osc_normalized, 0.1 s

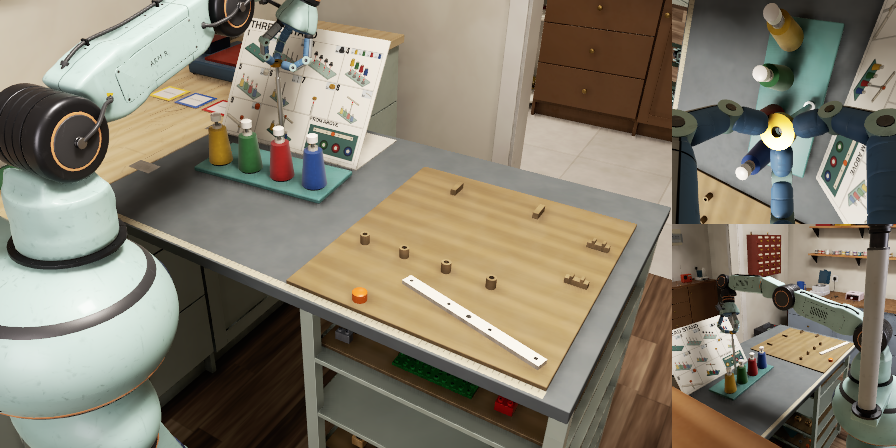R 612 109 241, -36 30 -89, 88 -20 -42, 21, tips 0 -22 133, 16 7 131, -14 6 130. Base. Camera -465 -798 707, 69 49 -53, 57 -82 -2

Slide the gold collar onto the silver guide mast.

[0.002, -0.001, -0.003, 0.000, 0.000, 0.000, 0.92, 0.000, 0.000, 0.000, 0.000, 0.000, 0.000, -0.006, 0.003, 0.003, 0.000, 0.000, 0.000]
